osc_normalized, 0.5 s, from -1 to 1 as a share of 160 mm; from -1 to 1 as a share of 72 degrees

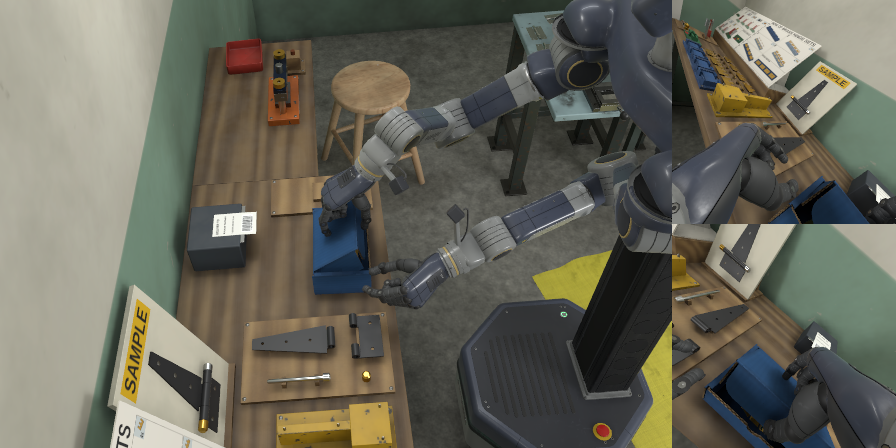R 566 3 102, 1 7 -100, 99 16 2, 41, tips 15 6 124, 15 81 125, 7 44 68, -10 41 61, -22 40 55. L 521 129 92, 88 -34 -34, -36 -93 0, 14, tips 15 -26 124, 15 -67 125, 7 -44 71, -10 -41 63, -22 -40 57. Base. Camera 574 840 1102, 1 -65 -76, -100 5 -5

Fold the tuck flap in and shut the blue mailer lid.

[-0.077, -0.004, -0.067, 0.005, -0.048, 0.005, 0.16, -0.003, -0.047, 0.001, -0.001, 0.027, 0.002, 0.000, 0.000, -0.002, 0.000, 0.000, 0.000, -0.004, 0.000, -0.004, -0.002, 0.002, 0.004, 0.000, 0.000, 0.000, 0.70, 0.000, 0.000, 0.000, 0.000, 0.000, 0.000, 0.001, 0.000, 0.015, 0.000, 0.004, 0.007, 0.002, 0.002, 0.015, 0.000, 0.000, 0.000]
